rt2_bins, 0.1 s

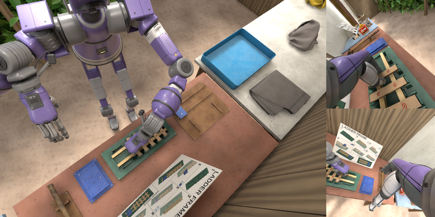R 431 -218 1182, 0 0 -100, 100 0 0, 96, tips 15 -12 123, 21 106 124, 4 106 125, -13 107 122. L 523 -23 848, -1 0 -100, -27 96 0, 6, tips 15 -32 124, 15 -60 126, 7 -45 64, -10 -42 57. Base. Camera 754 -46 1770, -36 24 -90, 41 91 8

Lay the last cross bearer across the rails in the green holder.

0 128 128 128 128 128 128 0 128 128 128 128 128 128 128 128 128 128 128 128 128 128 128 128 128 128 255 128 128 128 128 128 128 128 128 128 128 128 128 128 128 128
